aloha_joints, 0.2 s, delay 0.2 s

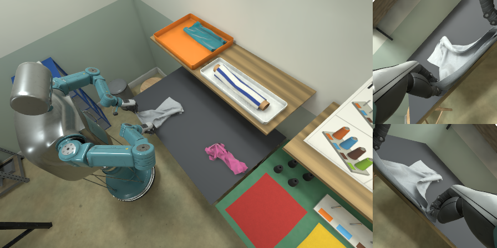R joints 94 44 -123 137 22 -75 106, 387 -153 77, 0 0 -100, 100 9 0, 0, tips 13 50 120, 22 51 124, 3 54 125. L joints 65 34 -91 130 20 -93 89, 388 79 76, 0 0 -100, -100 9 0, 0, tips 14 -43 124, 22 -54 126, 4 -48 126. Torso joints 299. Base. Camera 367 -798 1073, 21 47 -86, 79 -59 -13
[1.135, 0.585, -1.596, 2.276, 0.341, -1.624, 1.558, 0.00, 0.014, -0.043, 0.124, 0.022, -0.054, 0.126, 0.004, -0.048, 0.126, 1.637, 0.766, -2.146, 2.383, 0.391, -1.315, 1.857, 0.00, 0.013, 0.050, 0.120, 0.022, 0.051, 0.124, 0.003, 0.054, 0.125, 0.299, 0.000, 0.000, 0.000]

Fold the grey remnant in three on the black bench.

[1.114, 0.583, -1.612, 2.274, 0.311, -1.622, 1.568, 0.00, 0.020, -0.079, 0.105, 0.019, -0.027, 0.113, 0.005, -0.035, 0.118, 1.608, 0.761, -2.155, 2.380, 0.357, -1.325, 1.871, 0.00, 0.019, 0.073, 0.107, 0.019, 0.033, 0.114, 0.005, 0.043, 0.119, 0.299, 0.000, 0.000, 0.000]
